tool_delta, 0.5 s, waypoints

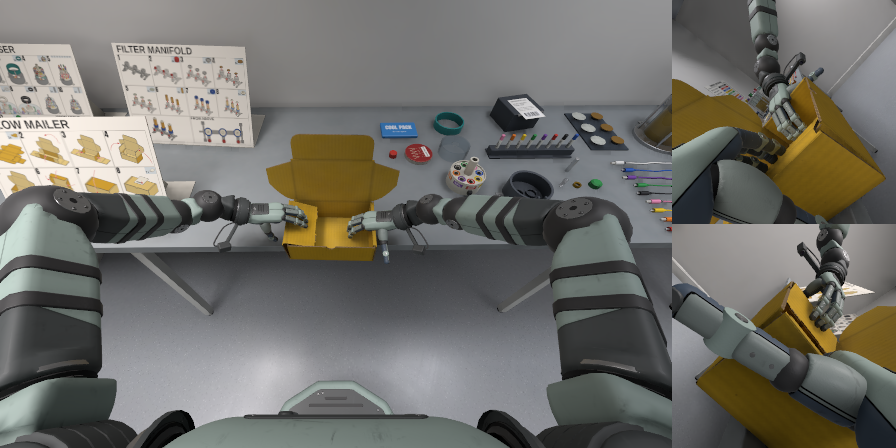R 76 657 413, -29 96 5, -95 -29 14, 68, tips 100 -4 39, 17 77 105, 4 77 105, -10 77 102. L -123 613 409, 40 91 7, -90 41 -16, 78, tips 20 3 105, 18 -86 105, 4 -89 105, -11 -87 102. Base. Head 0 55. Camera 1466, 0 82 57, 100 0 0

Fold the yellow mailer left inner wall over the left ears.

R502496507500501500501t500500500i501500500m500500500r500500500 L495484504493500499489t492490500i499501501m499502500r501498500 B500500500 E500500
